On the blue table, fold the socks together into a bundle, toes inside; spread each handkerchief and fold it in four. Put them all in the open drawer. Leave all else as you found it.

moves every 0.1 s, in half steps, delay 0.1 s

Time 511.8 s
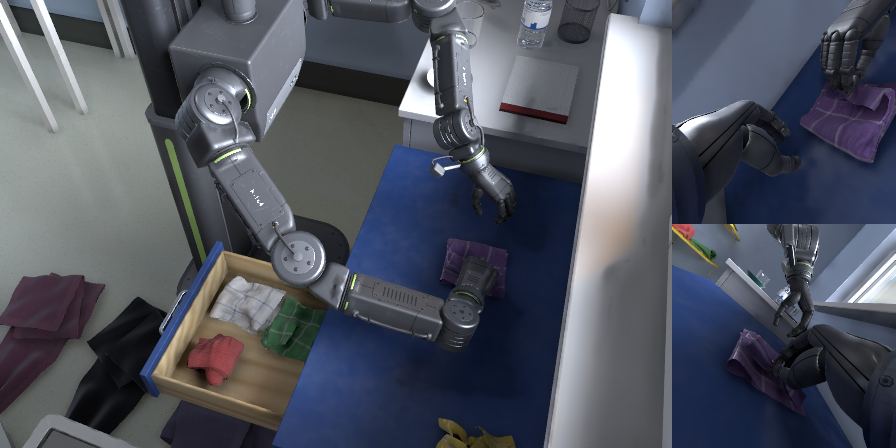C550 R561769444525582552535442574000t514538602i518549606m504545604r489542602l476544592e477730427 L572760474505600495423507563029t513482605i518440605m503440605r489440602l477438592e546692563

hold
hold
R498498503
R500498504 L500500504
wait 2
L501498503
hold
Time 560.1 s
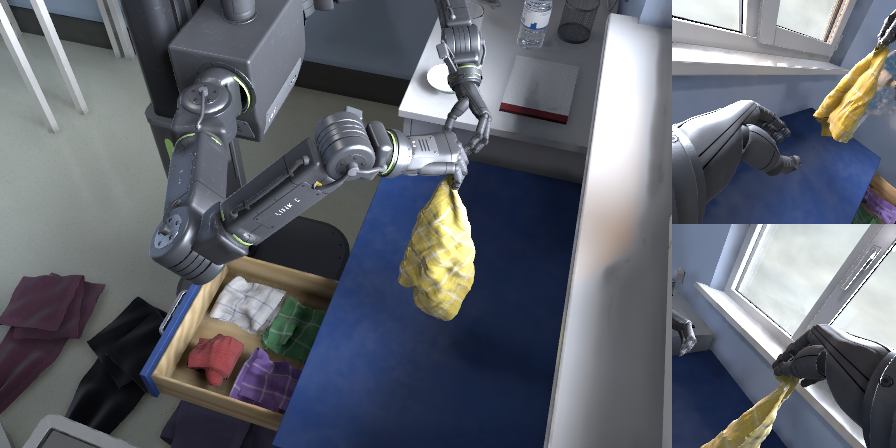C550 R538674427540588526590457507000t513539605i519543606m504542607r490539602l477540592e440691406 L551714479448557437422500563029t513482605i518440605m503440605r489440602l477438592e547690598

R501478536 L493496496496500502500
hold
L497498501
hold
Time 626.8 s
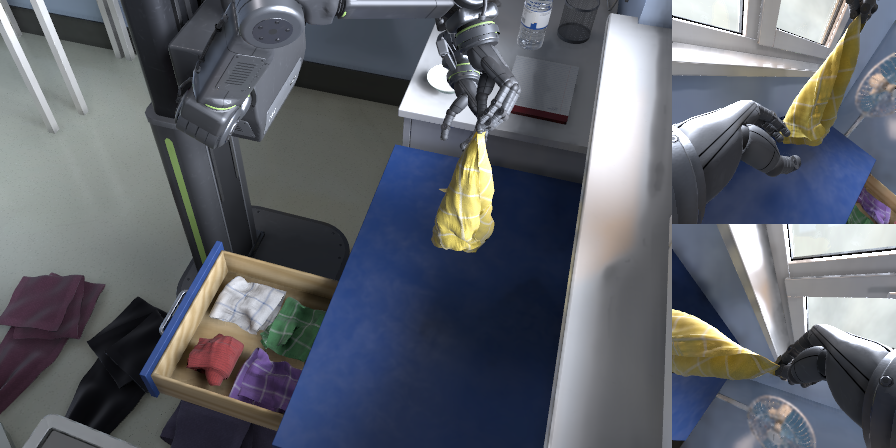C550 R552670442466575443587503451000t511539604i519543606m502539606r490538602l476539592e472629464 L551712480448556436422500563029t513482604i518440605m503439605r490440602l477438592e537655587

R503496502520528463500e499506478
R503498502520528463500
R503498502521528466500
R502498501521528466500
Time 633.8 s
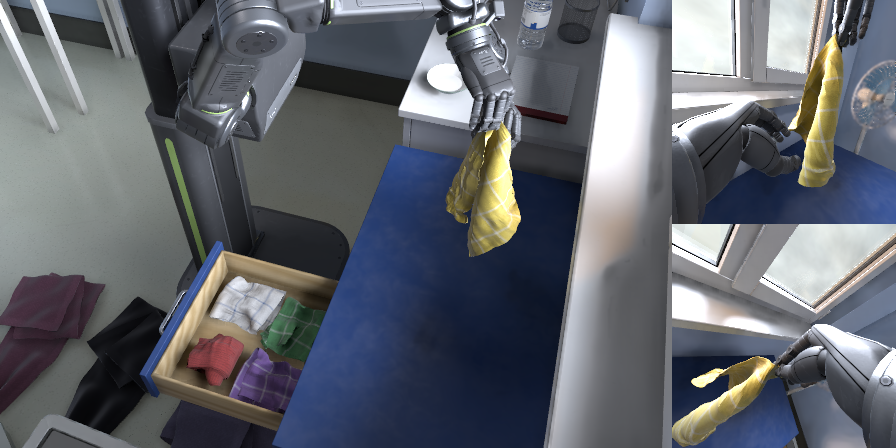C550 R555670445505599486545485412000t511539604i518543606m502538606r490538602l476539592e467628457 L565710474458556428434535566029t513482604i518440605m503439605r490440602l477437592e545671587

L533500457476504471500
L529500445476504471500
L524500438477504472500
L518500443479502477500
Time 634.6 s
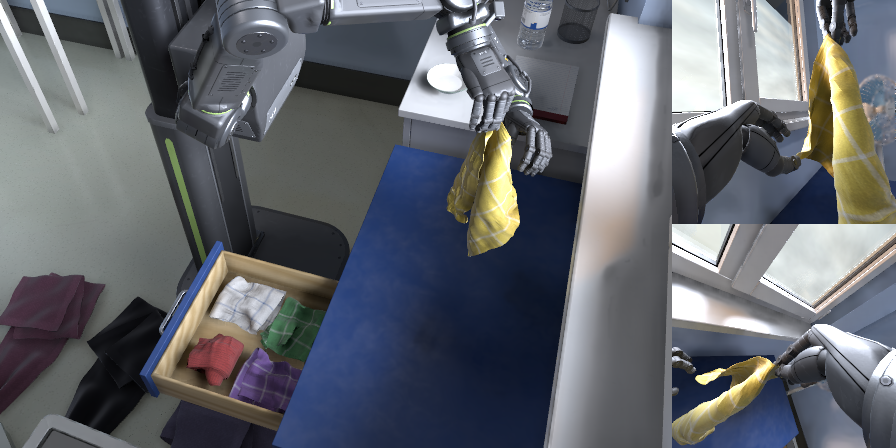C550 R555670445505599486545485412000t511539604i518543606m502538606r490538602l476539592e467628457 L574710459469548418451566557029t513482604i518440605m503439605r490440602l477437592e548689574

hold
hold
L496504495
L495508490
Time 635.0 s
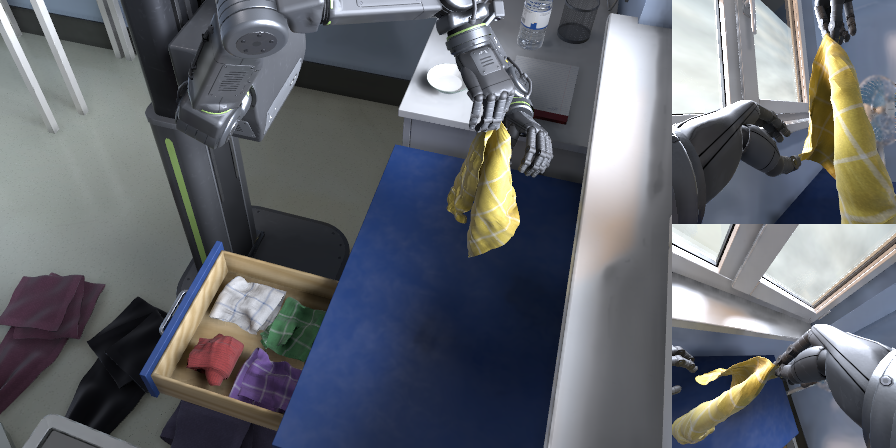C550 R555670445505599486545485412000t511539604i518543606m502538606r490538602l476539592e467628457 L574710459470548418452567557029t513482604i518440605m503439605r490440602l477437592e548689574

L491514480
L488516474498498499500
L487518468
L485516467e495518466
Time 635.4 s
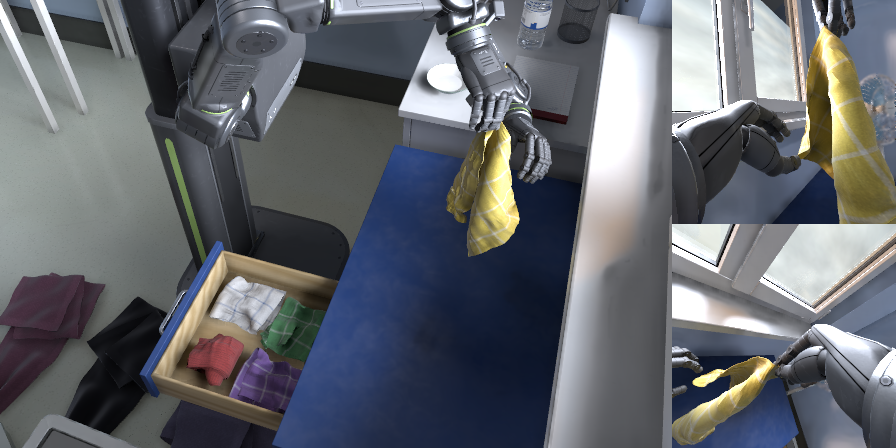C550 R555670445505599486545485412000t511539604i518543606m502538606r490538602l476539592e467628457 L573712456470548418452567557029t513482604i518440605m503439605r490440602l477437592e548691571

L487512471
L489508479500500500500
L493504489
L496502495
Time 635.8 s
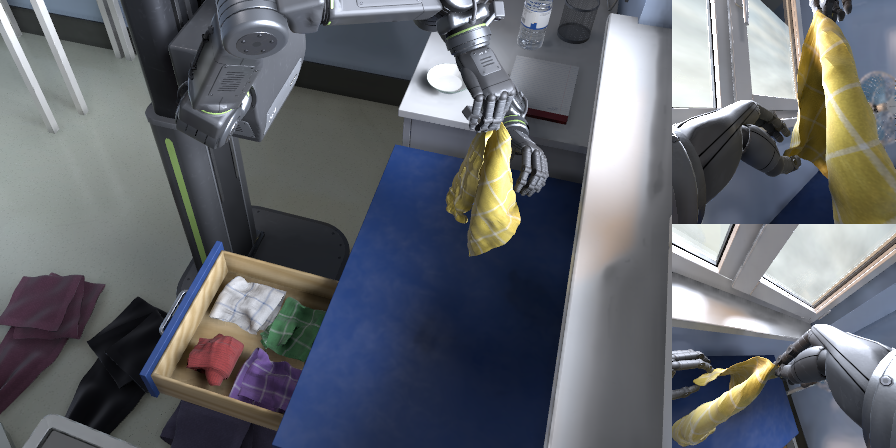C550 R555670445505599486545485412000t511539604i518543606m502538606r490538602l476539592e467629457 L572714451470548417451567556029t513482604i518440605m503439605r490440602l477437592e547694567

hold
hold
hold
Lt500498500i500501500m500502500r500503500l500503500
Lt500496500i500503500m500505500r500506500l500506500
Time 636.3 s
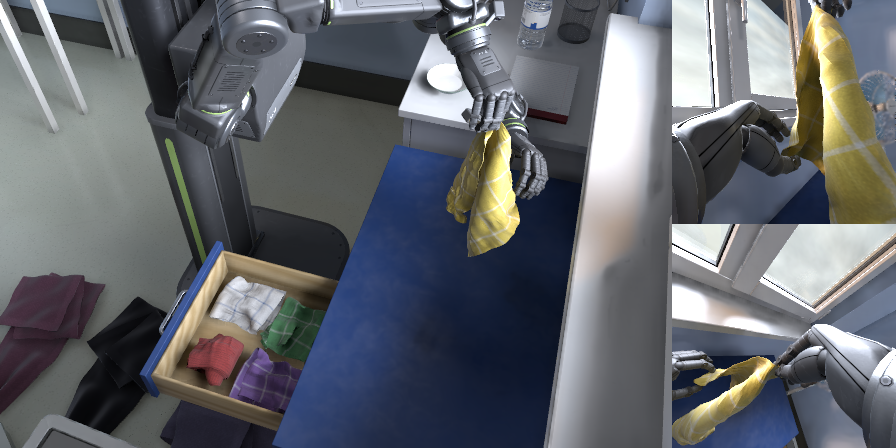C550 R555670445505599486545485412000t511539604i518543606m502538606r490538602l476539592e467629457 L571715450470548417451567556029t513482604i518440605m503439605r490440602l477438592e547694566

hold
Lt500496500i500503500m500505500r500506500l500505500
Lt500497500i500503500m500505500r500506500l500505500
Lt500497500i500503500m500505500r500506500l500505500
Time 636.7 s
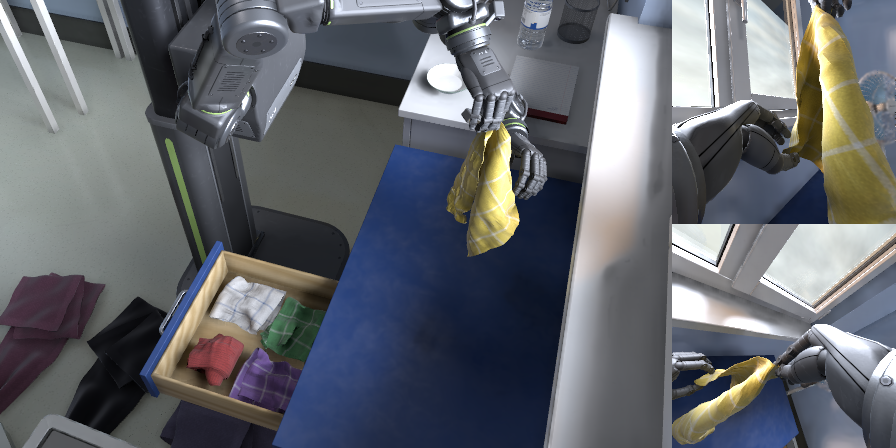C550 R555670445505599486545485412000t511539604i518543606m502538606r490538602l476539592e467629457 L571715450470548417451567556021t513477604i518443605m503445605r490446602l477444592e547694566

Lt499497500i500503500m500505500r500506500l500505500
Lt499496500i500503500m500505500r500506500l500505500
Lt500496500i500503500m500505500r500506500l500505500
Lt500496500i500503500m500505500r500505500l500505500
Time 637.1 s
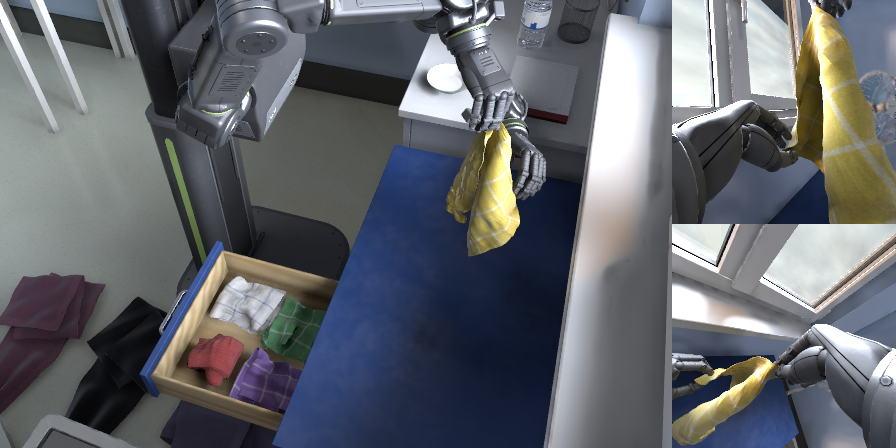C550 R555670445505599486545485412000t511539604i518543606m502538606r490538602l476539592e467629457 L571715450470548417451567556012t512474604i518447605m503451605r490454603l476450592e547694566

Lt500496500i500504500m500505500l500505500
Lt500496500m500505500
Lt500496500i500504500
Lt500496500i500504500m500505500r500504499l501504500
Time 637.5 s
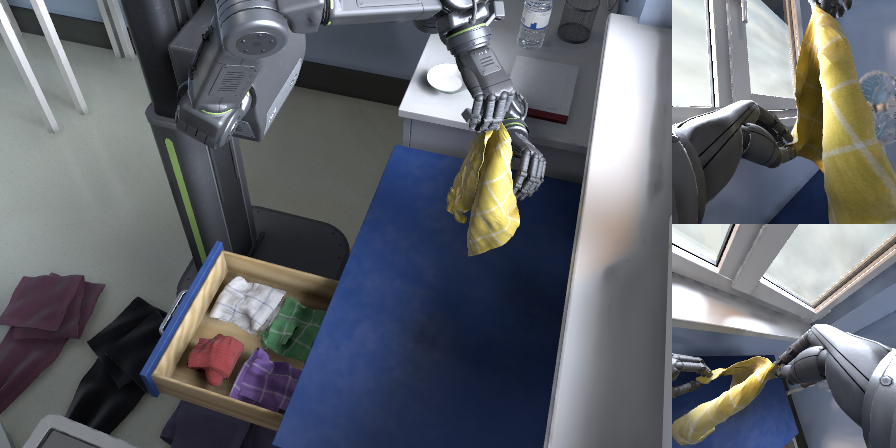C550 R555670445505599486545485412000t511539604i518543606m502538606r490538602l476539592e467629457 L571715450470548417451567556002t513469604i518451605m503457605r490458603l476456592e547694566

Lt500496500i500504500m500505500l501504500
Lt500495500i500504500
Lt500495500i500504500l500502500
Lt500494500i500505500
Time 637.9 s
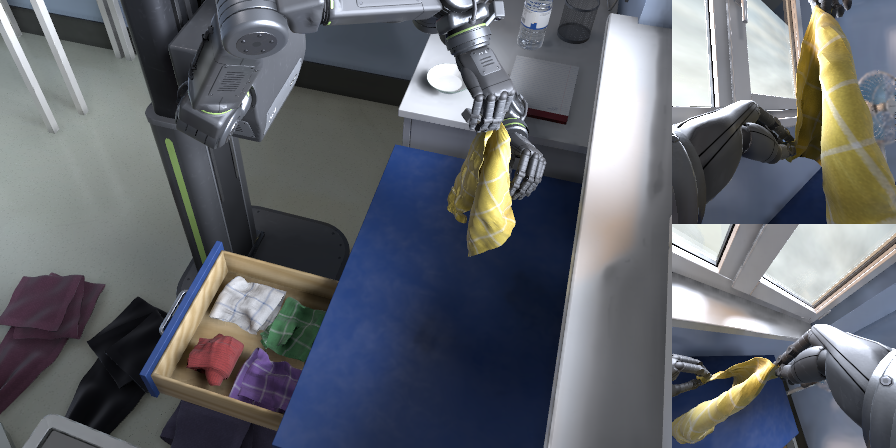C550 R555670445505599486545485412000t511539604i518543606m502538606r490538602l476539592e467629457 L571715450470548417451567556000t513466605i518454605m503460606r490461602l477459592e547694566

Lt500493499i500506499
Li500507498
Lt500490497m501503498
Lt501481494i498510496m501505497
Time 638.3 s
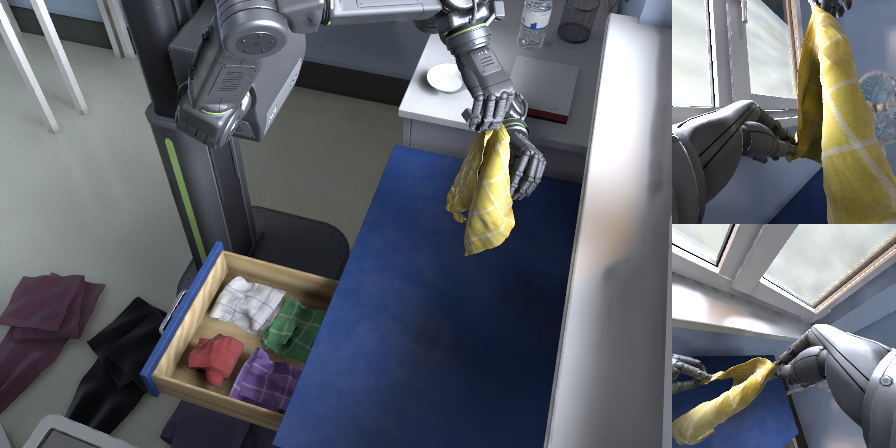C550 R555670445505599486545485412000t511539604i518543606m502538606r490538602l476539592e467629457 L571715450470548417451567556000t513466606i519456606m503461606r490462602l477460592e547694566

Lt502474489i498514494m501507496
Lt502472489i498515494
hold
Lt502474489m501507496
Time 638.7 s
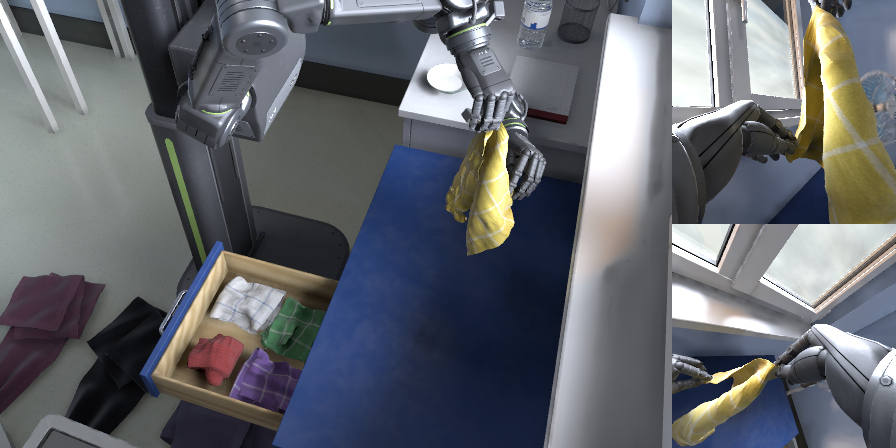C550 R555670445505599486545485412000t511539604i518543606m502538606r490538602l476539592e467629457 L571715450470548417451567556000t512464605i518456606m503461606r490462602l477460592e547694566

Li500516493
hold
hold
hold
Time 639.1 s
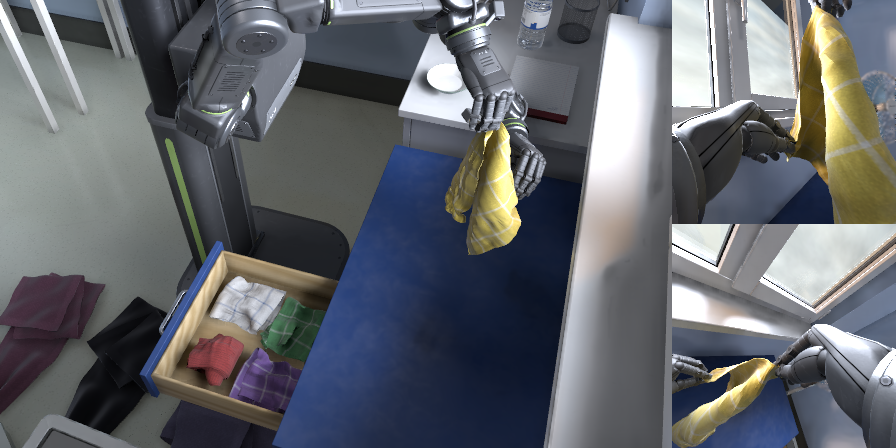C550 R555670445505599486545485412000t511539604i518543606m502538606r490538602l476539592e467629457 L571715450470548417451567556000t514463605i518454607m506459607r490462602l477460592e547694566

hold
hold
hold
hold
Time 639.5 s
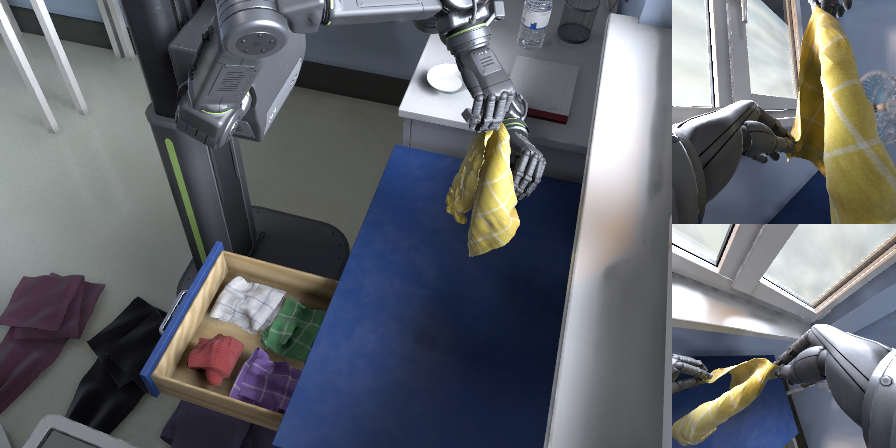C550 R555670445505599486545485412000t511539604i518543606m502538606r490538602l476539592e467629457 L571715450470548417451567556000t514463605i518454607m506459607r490462602l477460592e547694566

hold
hold
hold
hold
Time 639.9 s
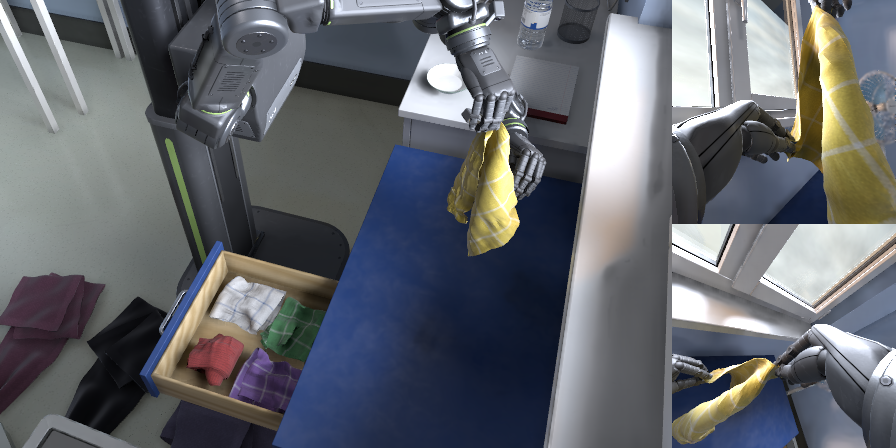C550 R555670445505599486545485412000t511539604i518543606m502538606r490538602l476539592e467629457 L571715450470548417451567556000t514463605i518454607m506459607r490462602l477460592e547694566

hold
hold
hold
R497500501501500498500 L498498503
R493500500499496494500 L496496510502498501500
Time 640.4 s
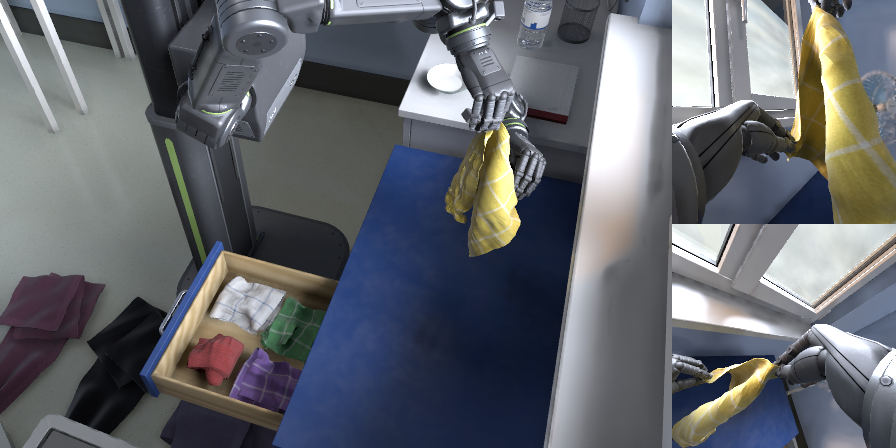C550 R555670445505599486545485412000t511539604i518543606m502538606r490538602l476539592e467629457 L571715450470548417451567556000t514463605i518454607m506459607r490462602l477460592e547694566

R490500501498490492500 L495494520506494501500
R483500501496482488500e468502461 L491490530512490500500
R479502504495474485500e460510443 L488488539516488501500
R477504502494470482500e452518428 L486488545519486500500
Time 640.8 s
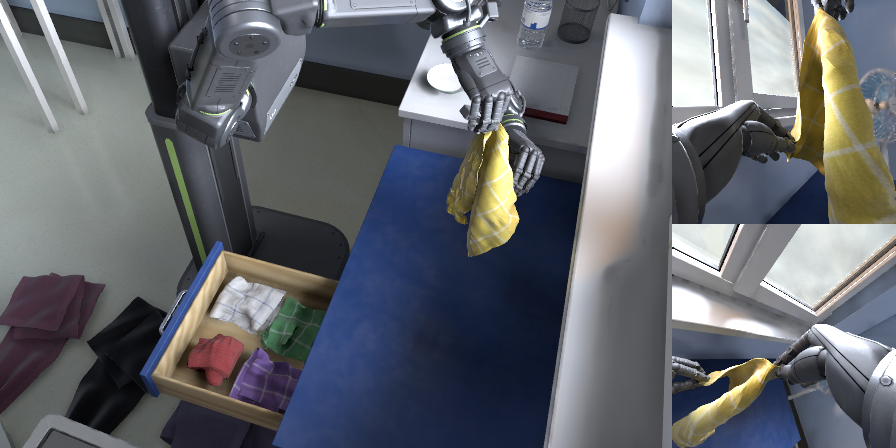C550 R554670444509598485548483414000t511539604i518543606m502538606r490538602l476539592e464628455 L571714452472550418449565557000t514463605i518454607m506459607r490462602l477460592e548694570

R476506501495468481500e452524426 L482488548519486500500
R475508503496470479500e454532422 L481490550519486500500
R474510505496470479500e455538421 L481488550520486498500
R474512505496470479500e458548420 L481488550520486498500
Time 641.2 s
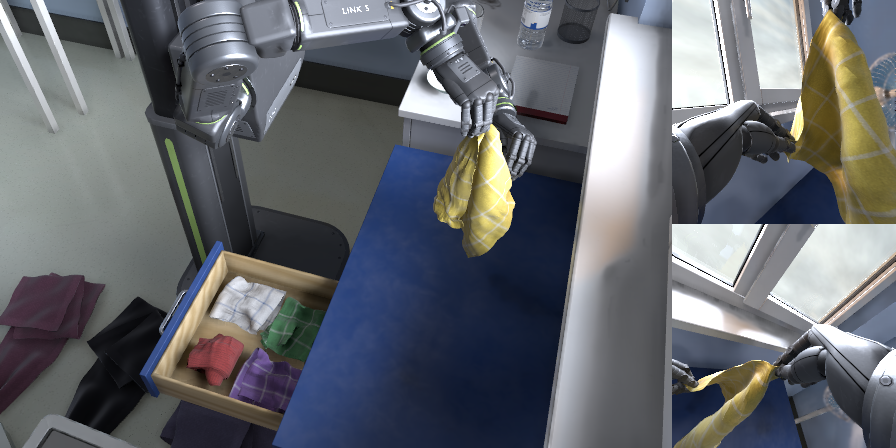C550 R551671445522596485560474424000t511539604i518542606m502538606r490538602l476539592e455631443 L569713460479558421444559559000t514463605i518454607m506459607r490462602l477460592e549696580

R474514505498468480500e460556419 L480488548522484499500
R472514507498468480500e462564420 L479490550522484499500
R472516507500468481500e466570422 L479490550521482496500
R472520507501468479500e466578425 L479490550521482496500
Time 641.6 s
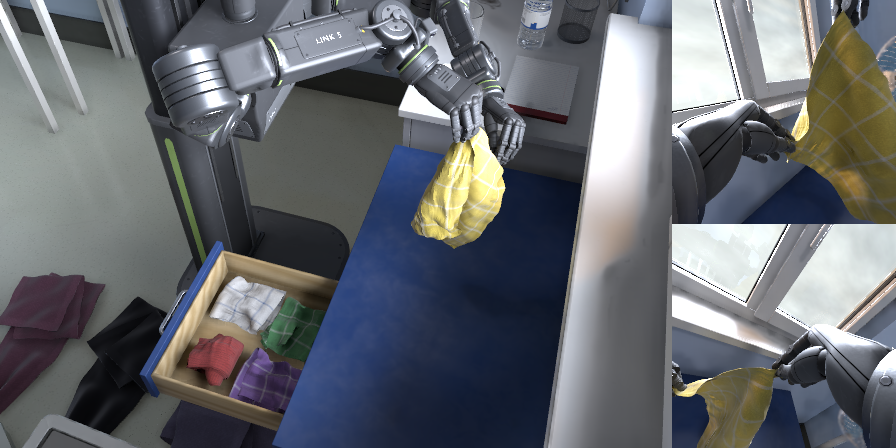C550 R548674445535593488569466436000t511539604i518542605m502538606r490538602l476539592e448640430 L567712468486567427440552560000t514462605i518454607m506459607r490462602l477460592e548700588

R472526507501468479500e466584430 L477492552524482496500
R471532508503470480500e466592432 L477492552524482496500
R471538508503470480500e467596440 L477492552524482496500
R471544508504470479500e464602445 L475494553524482496500
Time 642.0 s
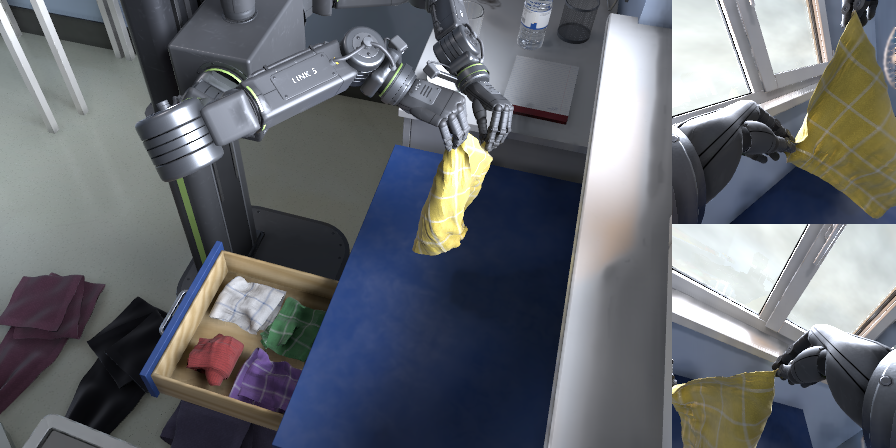C550 R544678447547588495575458449000t511539604i518542605m502539606r490538602l476539592e442653418 L564711477495576436434546560000t514462605i518454607m506459607r490462602l477460592e548697594

R471548508504470479500e458600453 L473492551525482494500
R470552507505468480500 L471494550526482495500
R470554507505468480500 L471492548526482495500
R469556509505468480500 L469494547526482495500
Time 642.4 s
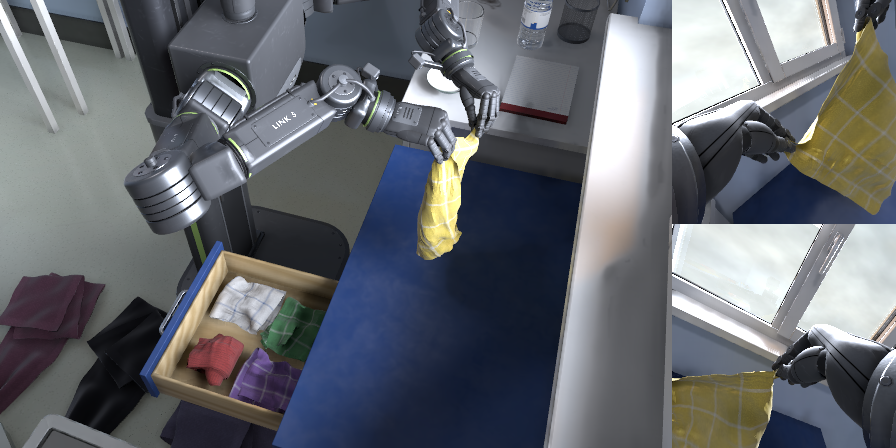C550 R540685448557582506577449461000t511539604i518542605m502538606r490538602l476539592e435669410 L560710485504584446429540558000t514462605i518454607m506460607r490462602l477460592e547692598

R469556509504468482500 L467494546528482493500
R469558509506468483500 L463492545528484493500
R469560509506470483500 L458490542529484495500e495444490
R469564512507470481500 L454490540529484495500e492432483
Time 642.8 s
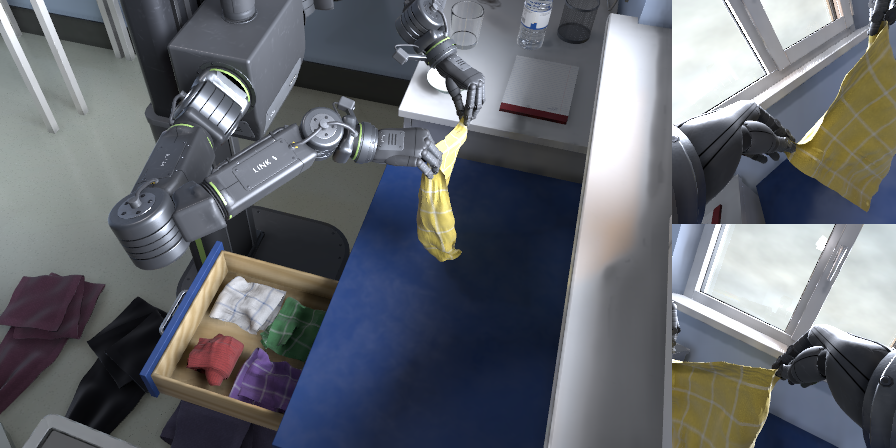C550 R535694449563575519577442474000t511539604i518541605m502538606r490538602l476539592e426684407 L555709493511591460425534556000t514462605i518454607m506460606r490462602l477460592e546687599

R469564512507470481500 L454490537529484495500e488422481
R472556511507474485500 L460490531524486496500e485426482
R479544508505478489500 L468492525518488497500e485438482
R487528506 L481494516513492498500
